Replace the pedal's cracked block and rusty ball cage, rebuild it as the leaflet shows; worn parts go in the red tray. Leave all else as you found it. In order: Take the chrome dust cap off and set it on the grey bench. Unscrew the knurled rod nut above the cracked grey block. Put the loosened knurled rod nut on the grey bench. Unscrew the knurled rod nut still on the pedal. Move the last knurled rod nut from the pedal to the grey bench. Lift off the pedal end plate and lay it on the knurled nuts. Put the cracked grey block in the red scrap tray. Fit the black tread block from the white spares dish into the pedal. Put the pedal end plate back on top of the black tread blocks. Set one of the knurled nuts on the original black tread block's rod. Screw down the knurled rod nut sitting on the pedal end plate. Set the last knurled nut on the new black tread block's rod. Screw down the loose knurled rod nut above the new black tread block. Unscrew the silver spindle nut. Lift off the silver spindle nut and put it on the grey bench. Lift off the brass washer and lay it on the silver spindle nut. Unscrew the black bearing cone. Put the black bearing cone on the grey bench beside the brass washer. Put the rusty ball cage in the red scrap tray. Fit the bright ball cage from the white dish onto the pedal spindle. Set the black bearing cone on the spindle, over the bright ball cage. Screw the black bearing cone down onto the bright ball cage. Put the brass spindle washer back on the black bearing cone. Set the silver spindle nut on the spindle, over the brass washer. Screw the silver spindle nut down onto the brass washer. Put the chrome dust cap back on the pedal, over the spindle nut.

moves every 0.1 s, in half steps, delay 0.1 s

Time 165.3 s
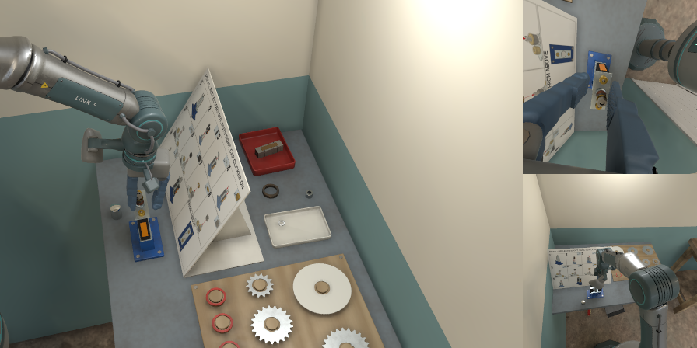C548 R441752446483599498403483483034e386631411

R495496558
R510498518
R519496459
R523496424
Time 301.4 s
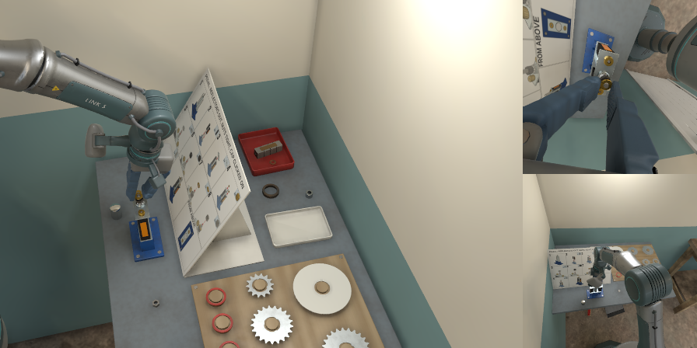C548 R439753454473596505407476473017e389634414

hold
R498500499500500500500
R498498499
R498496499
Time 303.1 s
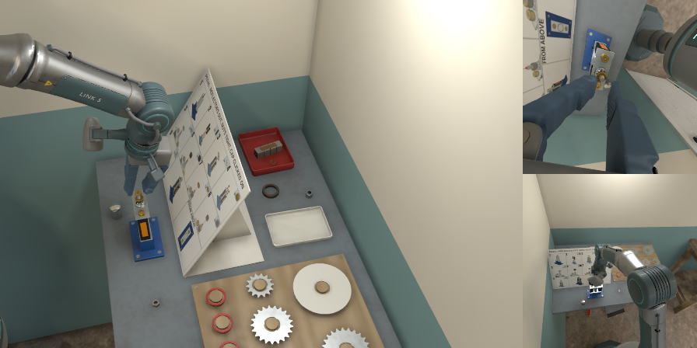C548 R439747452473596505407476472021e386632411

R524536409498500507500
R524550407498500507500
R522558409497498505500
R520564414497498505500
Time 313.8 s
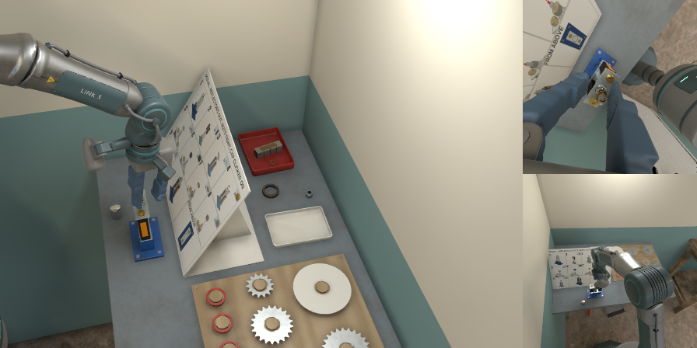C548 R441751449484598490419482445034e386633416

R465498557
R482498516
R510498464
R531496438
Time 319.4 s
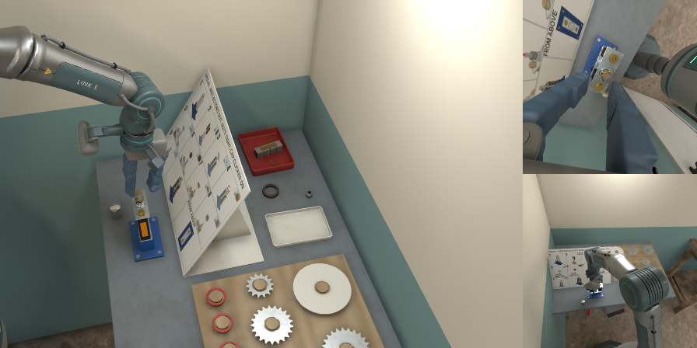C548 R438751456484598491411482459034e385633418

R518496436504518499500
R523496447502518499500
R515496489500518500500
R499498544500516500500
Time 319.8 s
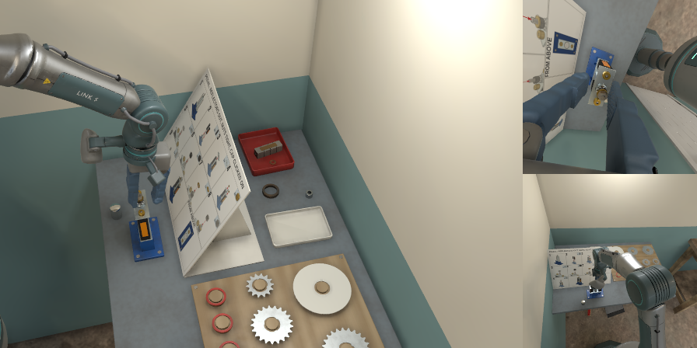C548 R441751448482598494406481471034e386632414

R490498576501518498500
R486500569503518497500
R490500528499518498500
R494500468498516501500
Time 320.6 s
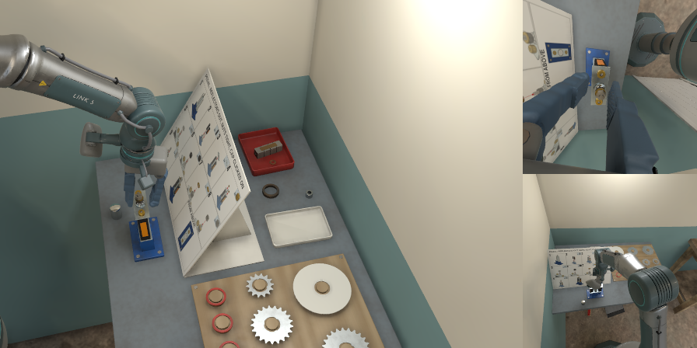C548 R439751448482598499402482490034e385631412

hold
R506498498499506498500
R514498504499512498500
R512498538500516500500
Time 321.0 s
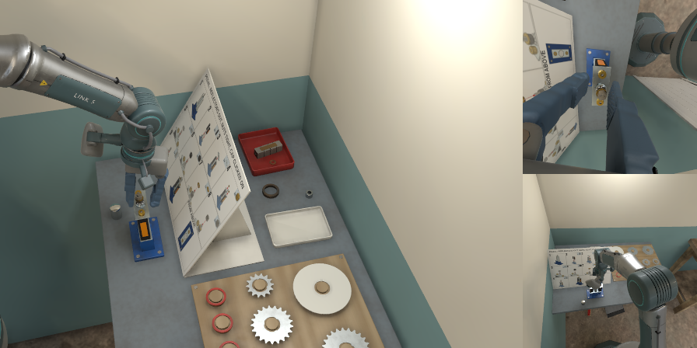C548 R440751448482598498402482494034e385631412

R508498573502516499500
R502500568501516498500
R495502531505516494500
R490498474505514494500
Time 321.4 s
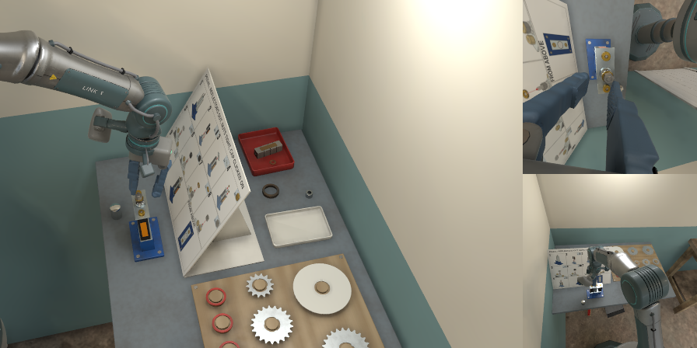C548 R440751458481598498402481503034e387634417

R488494433503514497500
R490494440
hold
R498498499500500500500
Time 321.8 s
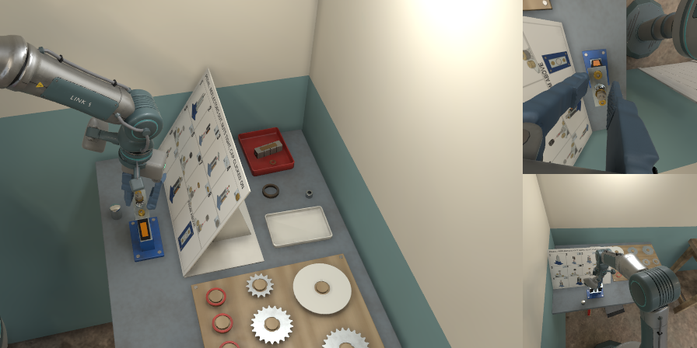C548 R439751448483598502402483511034e384630411

hold
hold
R495486497
R492474502499498498503
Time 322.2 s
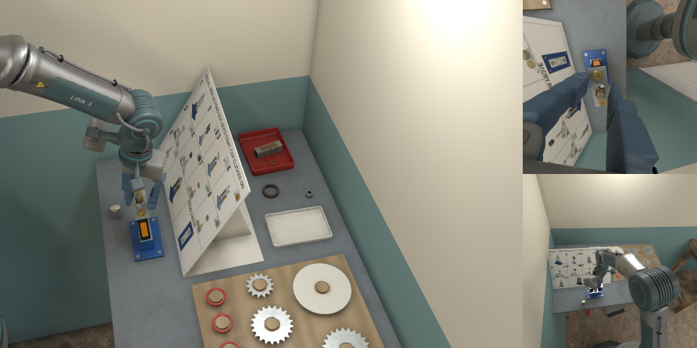C548 R439751449483598502402483511034e384630411

R477462520501490496500
R459462538500480492500
R442478557500472487500
R433504569502466485500
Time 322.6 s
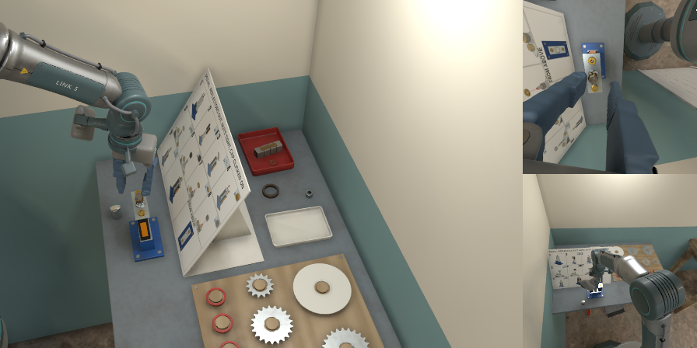C548 R433745454487599500401487502037e378627411

R435538566502466485500
R442566557502470487500
R455590543503478491500
R468602531502484493500
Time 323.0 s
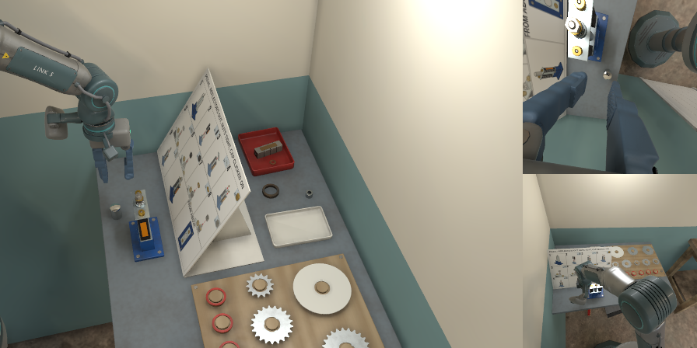C548 R421754467497600499402497479037e371626418

R480600517503490495500
R488588508
R494570500
R496552499
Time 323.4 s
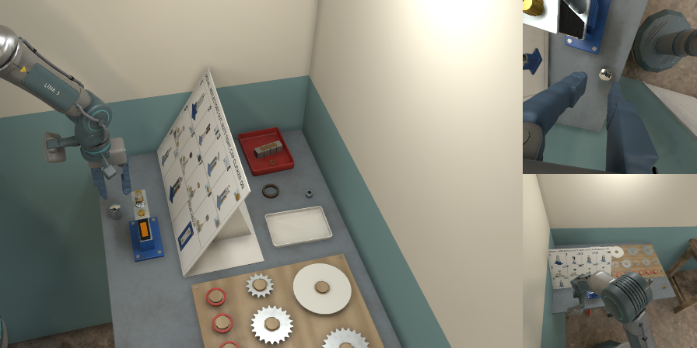C548 R418776471500600499404500473037e378635430

R498528499
hold
hold
hold
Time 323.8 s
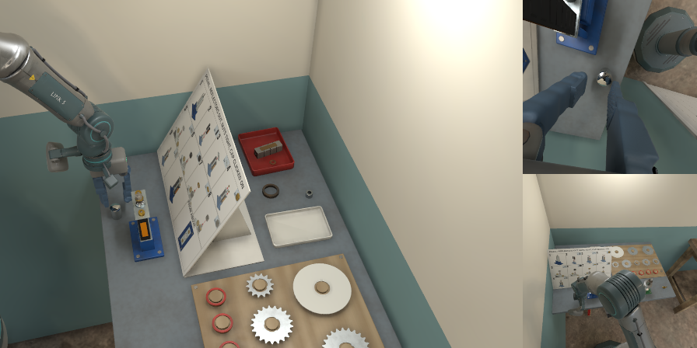C548 R417780471500600500404500473037e380637432

R498510494
R499524490
R498532488500498500500
R498532488
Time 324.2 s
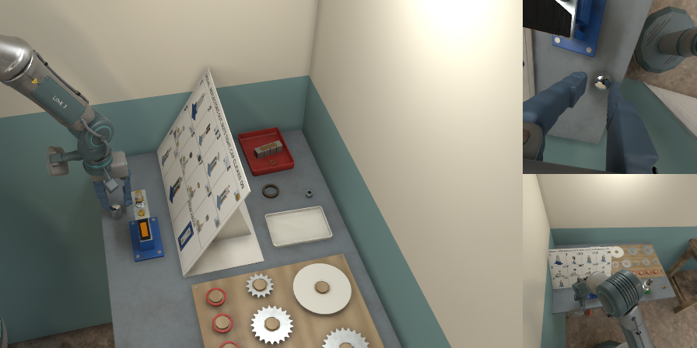C548 R418784470500600500404500473037e382639433

R499528490
R500520494
R499512498
R500508500
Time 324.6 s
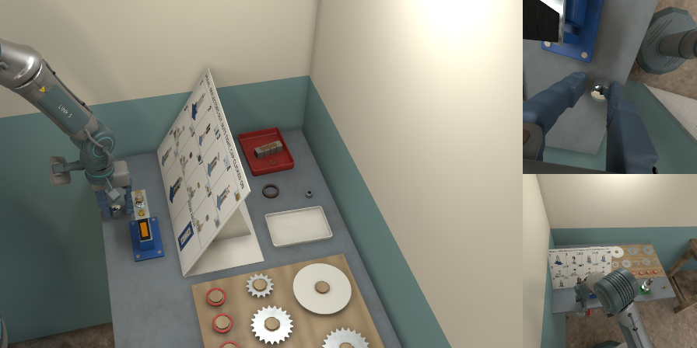C548 R418789469500600500404500473037e384642435

hold
hold
hold
R498498499500500500477
hold
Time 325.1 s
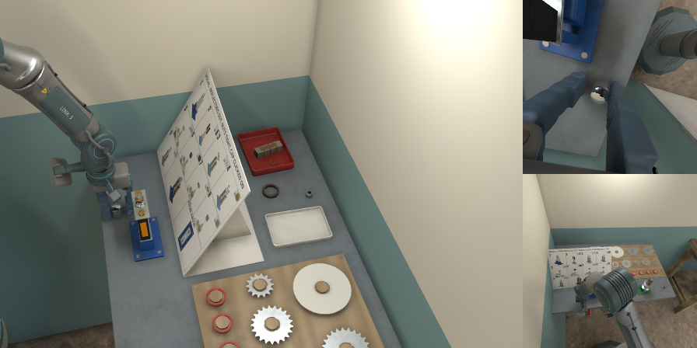C548 R418790469500600500404500473037e385643435

hold
hold
hold
hold
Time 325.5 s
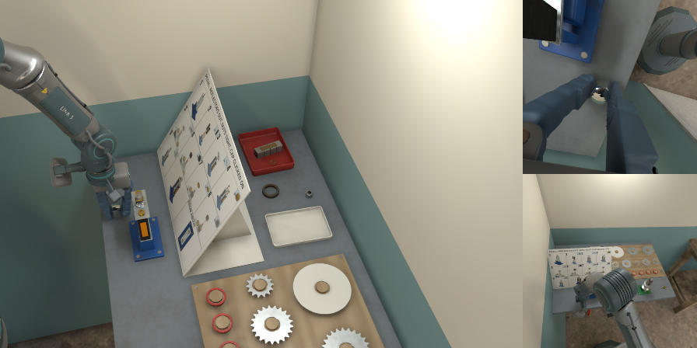C548 R418790469500600500404500473025e385643435

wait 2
R498496499
R498494499
R498490499
R499486498
R499482498
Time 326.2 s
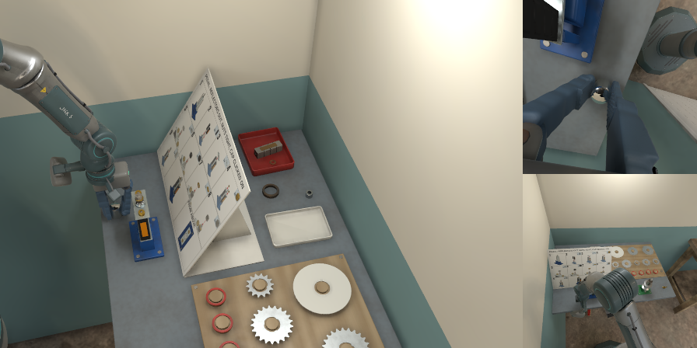C548 R418789469500600500404500473025e385642435

R499474498
R499452496
R502424493
R509400489
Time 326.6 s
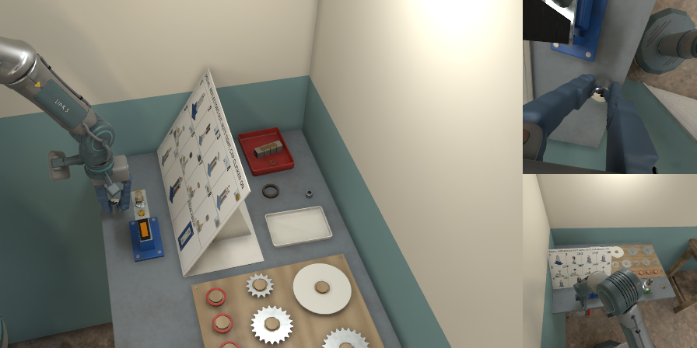C548 R419782469500600500404500473025e382639432

R517388482
R528388475
R536390468
R545398461
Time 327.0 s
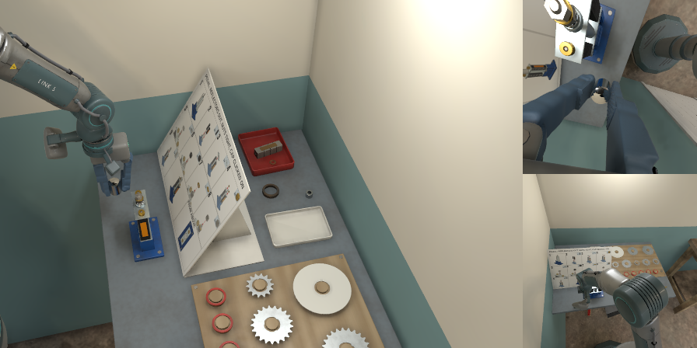C548 R423760465500600500404500472025e374629421

R553408454
R558430451
R556456451
R543492462
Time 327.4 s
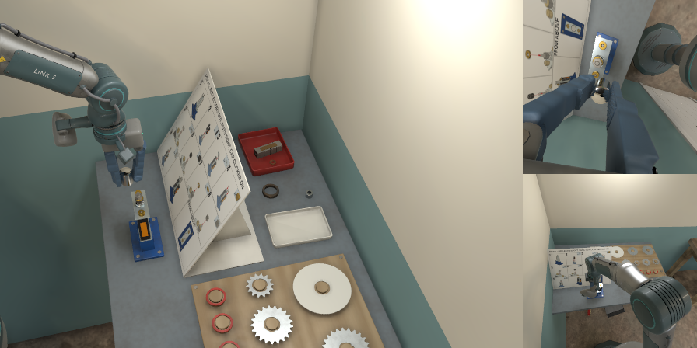C548 R434743456500600500404500472025e371624411

R526518475
R509526489
R501520496
R498508499
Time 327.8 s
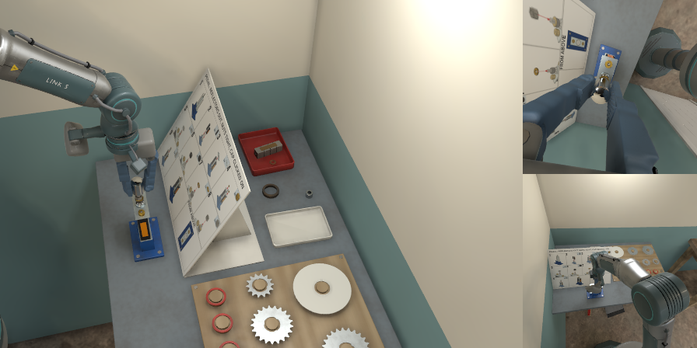C548 R439747452500600500404500473025e375625411

R498502499
hold
R497498497
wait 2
R497500497
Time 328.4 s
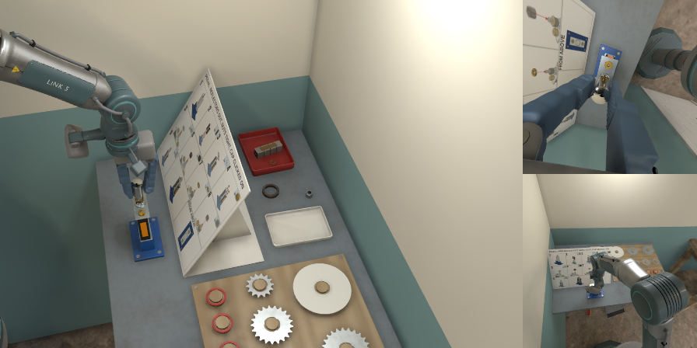C548 R439747452500600500404500473025e376625411

R496504495
R496510495
R497516497
R498522499
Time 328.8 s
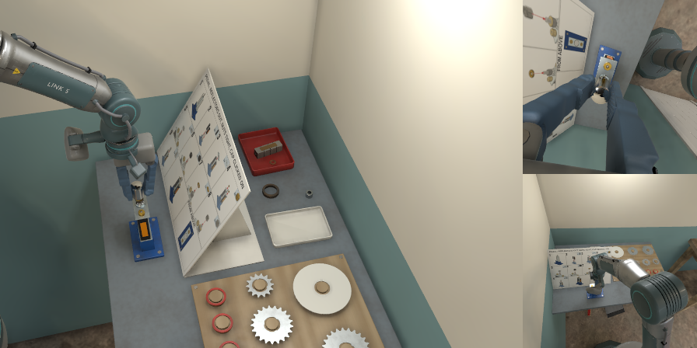C548 R439749451500600500404500473025e376626411

R498522499
R498518499
R498514499502500499500
R498512499
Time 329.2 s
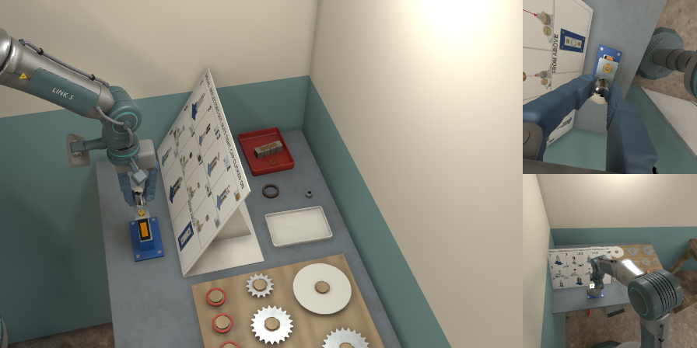C548 R439754451500600500404500473025e379628413

R498510499
R498510499
R498510499
R498510499
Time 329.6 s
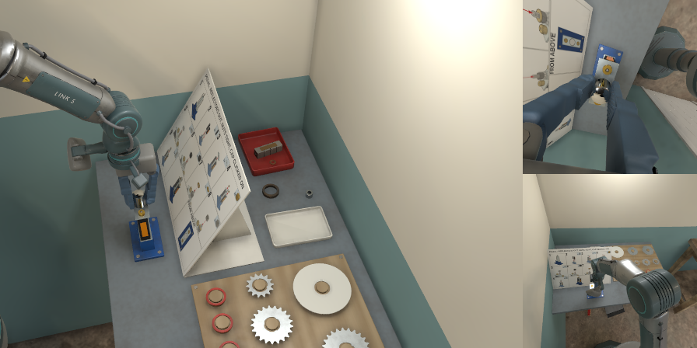C548 R439756451500600500404501473025e380628413

R498514499
hold
hold
R497506497
R497500497
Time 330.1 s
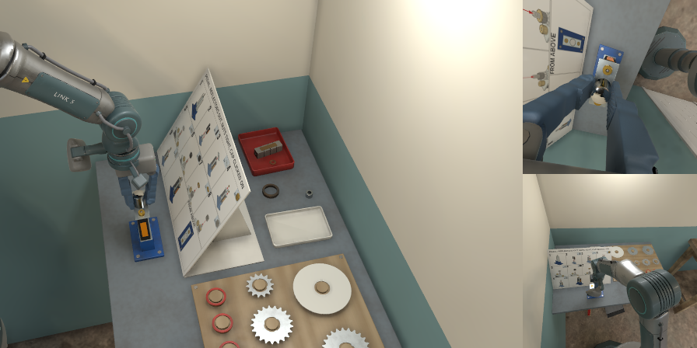C548 R439756451501600500404501473025e380628413

R498498499
R498496499
hold
R498494499
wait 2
R498496499
R498498499500500500515
hold
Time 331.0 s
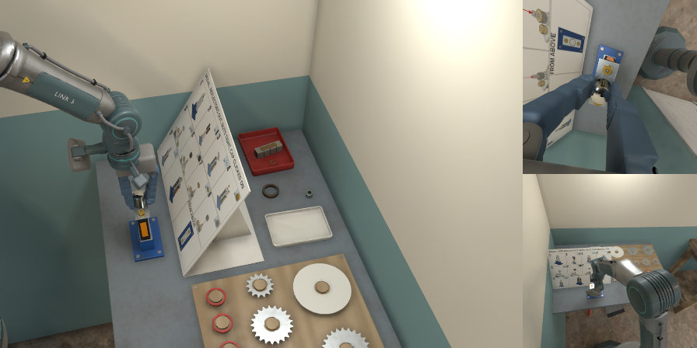C548 R439756451500600500404501473025e379628413

hold
hold
R498494499
R497480497
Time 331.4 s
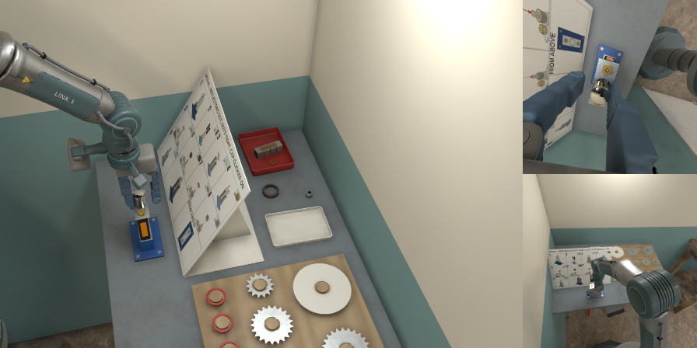C548 R439756451500600500404500473040e380628413

R495458497500500500500
R486434494
R475420493
R465420490
